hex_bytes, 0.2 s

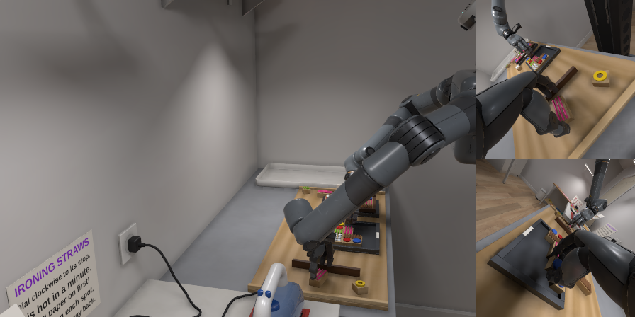R 390 651 1546, -17 97 -17, -26 -21 -94, 27, tips 16 26 123, 26 70 124, 6 69 124, -14 43 56. L 213 648 1185, -1 100 0, -54 0 -84, 71, tips 17 -3 123, 28 -91 125, 6 -90 125, -13 -40 66. Base. Camera 709, -1 26 97, 100 3 0

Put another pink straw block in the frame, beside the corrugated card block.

80A7E4888800800800DDB8008008008008008008008008008008008008028058D28018027F142C800800800800800800800800800800800800800800800
